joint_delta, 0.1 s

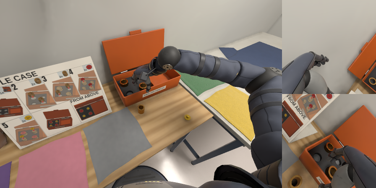R joints 80 42 -77 117 65 -68 37, 502 -66 991, 1 0 -100, 77 63 0, 60, tips 15 9 124, 24 85 126, 6 84 126, -10 40 66, -21 39 60. L joints 133 14 -85 47 90 -98 34, 600 114 1398, 0 0 -100, -100 0 0, 96, tips 15 12 123, 21 -106 124, 4 -106 125, -13 -107 122, -28 -104 102. Torso joints 678. Base. Head -8 50. Camera 126 -11 1385, 64 -9 -77, -14 -99 0

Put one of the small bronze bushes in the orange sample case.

R503490490566434434654501t500500500i500500500m500500500r500500500l500500500 L500500500499500500499500 B500500500
